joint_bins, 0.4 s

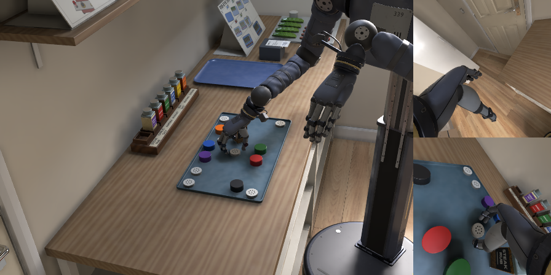R joints -21 26 2 108 -2 -59 49, 383 -392 887, 0 0 -100, 83 -56 0, 50, tips 15 15 124, 24 79 125, 6 80 125, -10 40 66, -21 39 60. L joints 76 29 -63 107 48 -98 64, 565 84 1265, 0 0 -100, -100 0 0, 96, tips 15 12 123, 21 -106 124, 4 -106 125, -13 -107 122, -28 -104 102. Torso joints 908. Base. Camera 1422 618 1882, -56 -63 -54, -71 70 -7

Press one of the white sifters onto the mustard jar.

129 126 127 122 126 133 129 133 128 128 128 128 128 128 128 128 128 128 128 128 128 128 128 128 128 128 128 128 128 128 255 128 128 128 128 128 128 128 128 128 128 128 128 128 128 128 128 128 128 128
